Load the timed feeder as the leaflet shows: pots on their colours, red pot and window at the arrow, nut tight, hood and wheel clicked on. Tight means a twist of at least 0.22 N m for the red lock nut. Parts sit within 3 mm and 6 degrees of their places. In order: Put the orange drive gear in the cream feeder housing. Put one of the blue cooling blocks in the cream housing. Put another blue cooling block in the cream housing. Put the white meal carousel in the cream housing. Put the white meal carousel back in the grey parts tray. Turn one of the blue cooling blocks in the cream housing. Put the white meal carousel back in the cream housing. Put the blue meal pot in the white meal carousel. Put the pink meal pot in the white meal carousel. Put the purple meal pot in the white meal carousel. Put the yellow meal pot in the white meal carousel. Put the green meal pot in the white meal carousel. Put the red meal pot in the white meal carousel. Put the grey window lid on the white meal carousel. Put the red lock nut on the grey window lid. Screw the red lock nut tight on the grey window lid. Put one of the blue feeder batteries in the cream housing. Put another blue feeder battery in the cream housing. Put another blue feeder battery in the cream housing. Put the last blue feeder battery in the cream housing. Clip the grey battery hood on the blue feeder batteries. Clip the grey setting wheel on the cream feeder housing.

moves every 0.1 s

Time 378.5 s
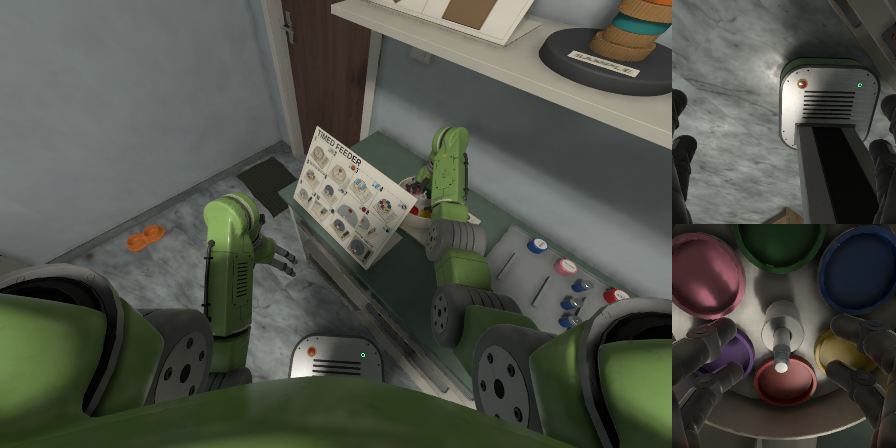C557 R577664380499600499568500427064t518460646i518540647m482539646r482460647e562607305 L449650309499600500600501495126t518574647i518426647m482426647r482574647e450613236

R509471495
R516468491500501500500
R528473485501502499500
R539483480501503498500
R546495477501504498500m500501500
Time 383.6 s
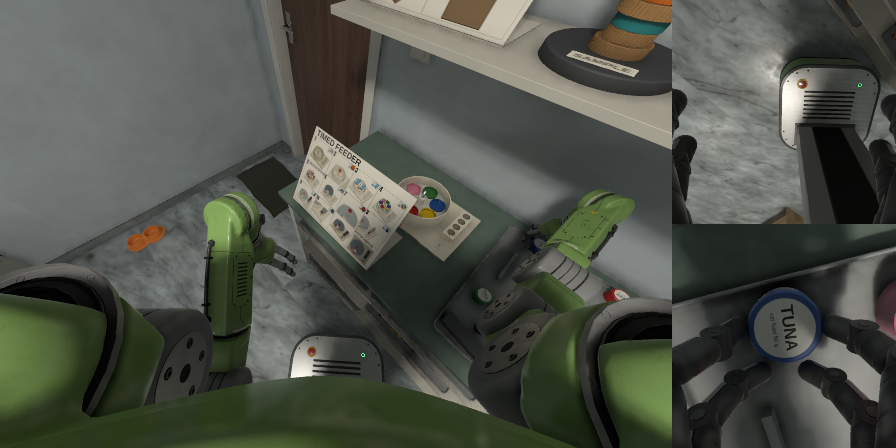C557 R671674337513599507551500414046t518470647i518532647m482517646r482484647e603605285 L449650309499600500600501495126t518574647i518426647m482426647r482574647e450613236

R499494500t500526492i500467489m500478488r500522488
R498486500t500527490i500463486m500477488r500523487
R492479503500502500500t500525491i500462486m500486493r500514493
R480477509500506500500m500488494r500512494
R467480516500510500500
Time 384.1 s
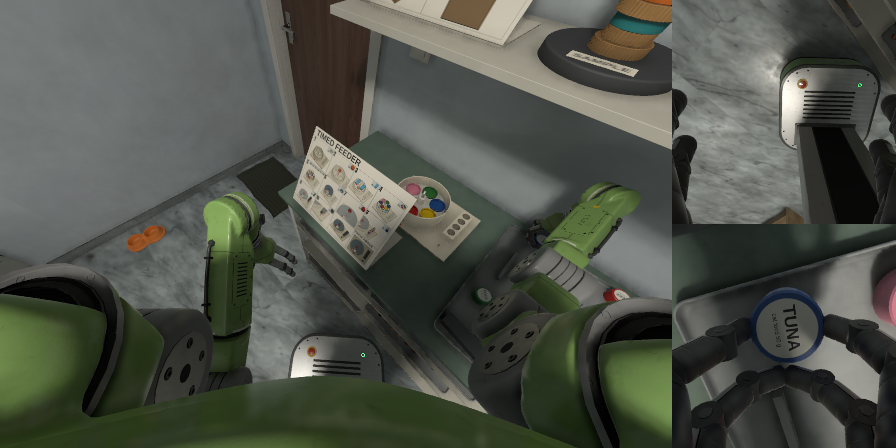C557 R668667339513599507548500412043t518473647i518532647m482506640r482495641e600606285 L449650309499600500600501495126t518574647i518426647m482426647r482574647e449613236

R456484522500514500500
R451488526500515501500
R449489527499516501500
R449488527499516501500
R448488526500515500500
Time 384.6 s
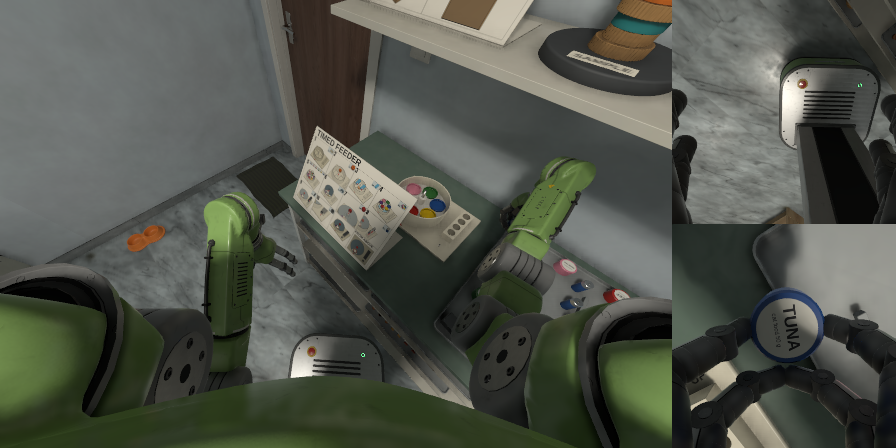C557 R644661351514599503523500403043t518473647i518532647m482506640r482495641e587609290 L449650309499600500600501495126t518574647i518426647m482426647r482574647e450613236

R448488526500515500500
R448489526500515501500
R449488527500515501500
R449488527500514500500
R450488527500514500500
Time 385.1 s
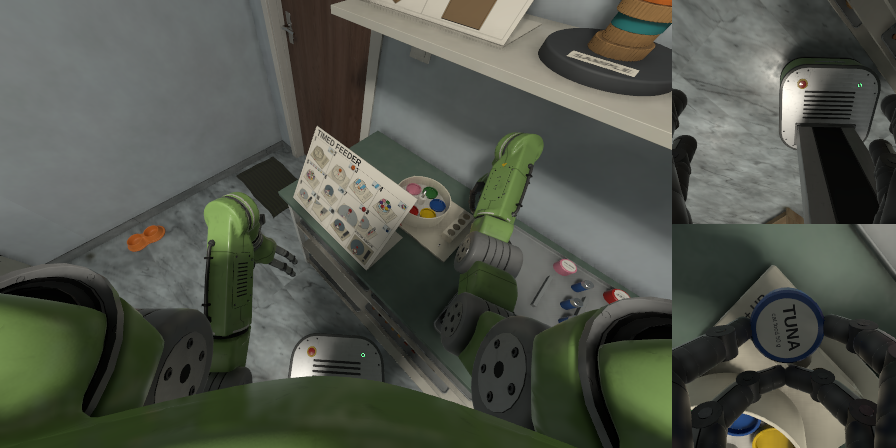C557 R618655365514599499497500400043t518473647i518532647m482506640r482495641e576608297 L449650309499600500600501495126t518574647i518426647m482426647r482574647e450613236

R449489526500514501500
R451492525500514501500
R456496522500513500500
R463500519500511500500
R472504514500508500500
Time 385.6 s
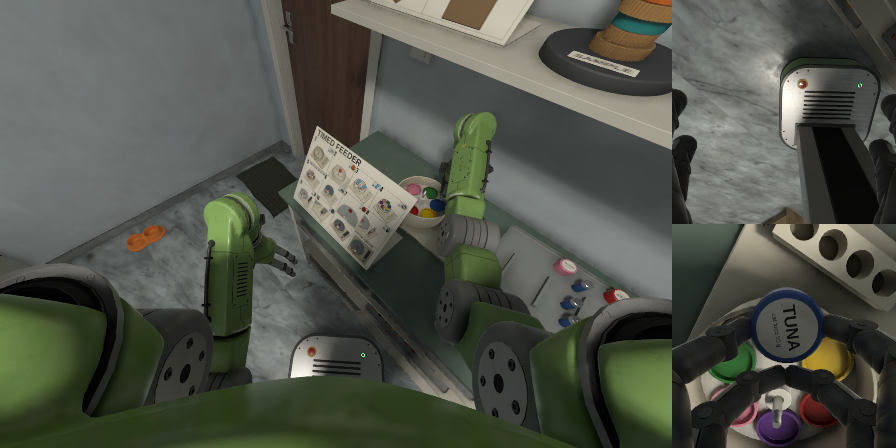C557 R595653377514599496474499404043t518473647i518532647m482506640r482495641e566604307 L449650309499600500600501495126t518574647i518426647m482426647r482574647e450613236

R482504508501505501500
hold
hold
R500498499
hold
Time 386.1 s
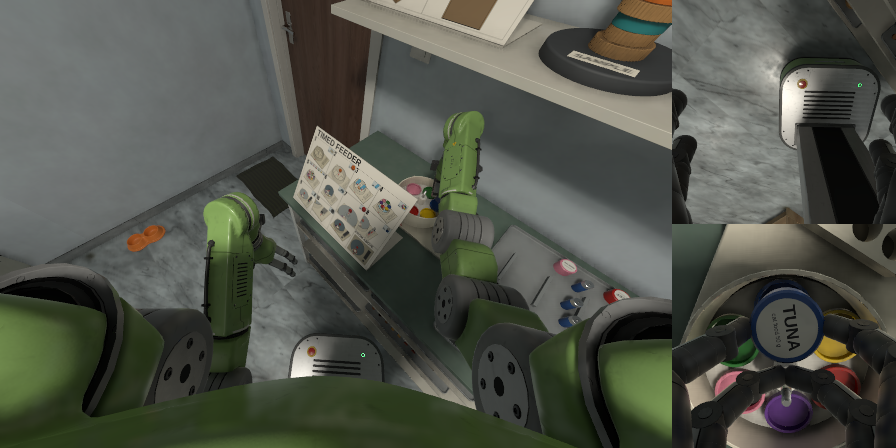C557 R590654380513599496469500405043t518473647i518532647m482506640r482495641e564604308 L449650309499600500600501495126t518574647i518426647m482426647r482574647e450613236

R501503500501500502500
R503510500502500507500
R503516500503500510500
R502518499503500509500
R502515499502500506500
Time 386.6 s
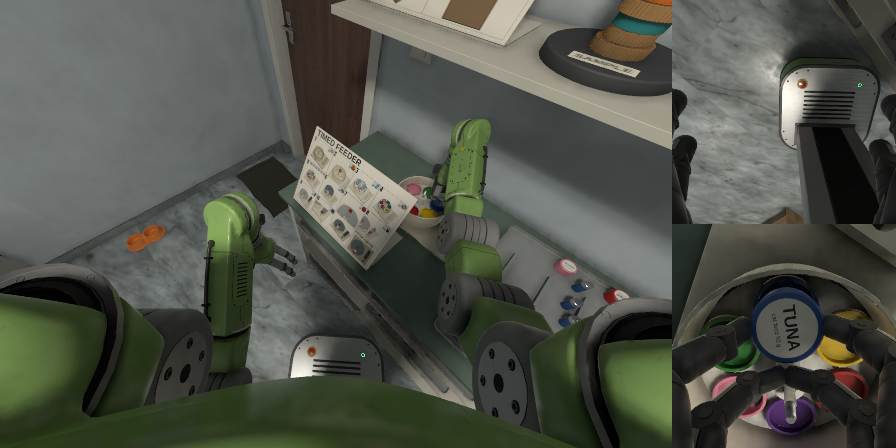C557 R591660380502600498469499405043t518473647i518532647m482506640r482495641e568605307 L449650309499600500600501495126t518574647i518426647m482426647r482574647e450613236

R501510499
R500505499
R500503498
R500501498500500498500
R500501499499500495500
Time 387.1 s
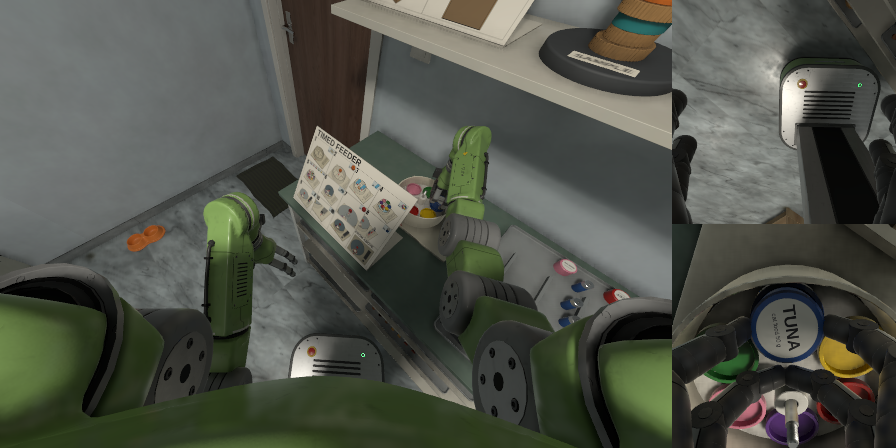C557 R592664380500600499469499405043t518473647i518532647m482506640r482495641e569606307 L449650309499600500600501495126t518574647i518426647m482426647r482574647e450613236

R498502500498500492500
R496503500498500490500
R496503499498501491500
R497502498499504495500
R499500498499504499500
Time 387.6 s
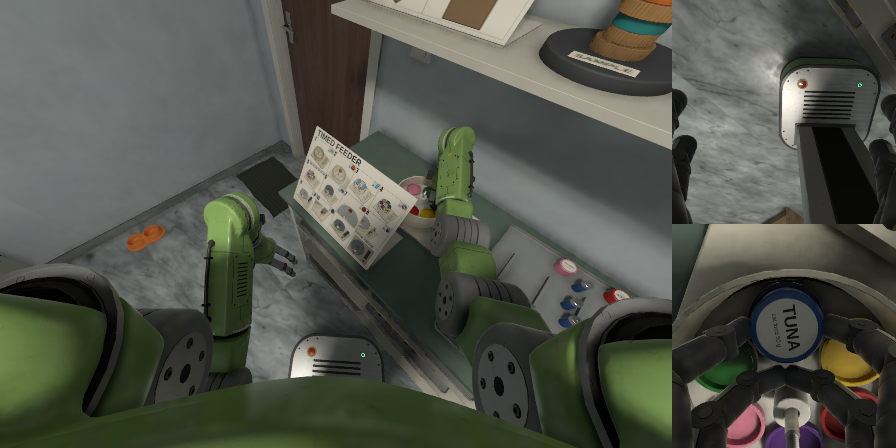C557 R591665380513599496467500406043t518473647i518532647m482506640r482495641e565607308 L449650309499600500600501495126t518574647i518426647m482426647r482574647e450613236

hold
hold
R499499498
hold
hold
